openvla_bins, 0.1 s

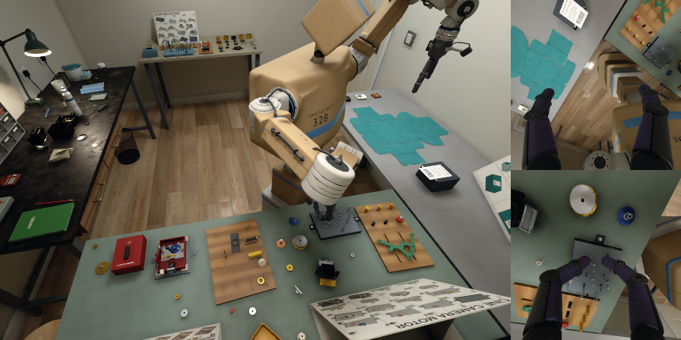R 249 170 929, 0 70 71, -38 -66 65, 17, tips 0 -17 146, 0 16 147. L 613 -324 889, 0 70 71, -68 52 -51, 126, tips 0 75 146, 0 -74 147. Base. Camera 888, -1 -70 -71

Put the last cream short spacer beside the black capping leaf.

129 129 127 128 129 130 36 128 128 128 128 129 128 128 128 128 128 128 128 255 128 128 128 128 128 128 128 128 128
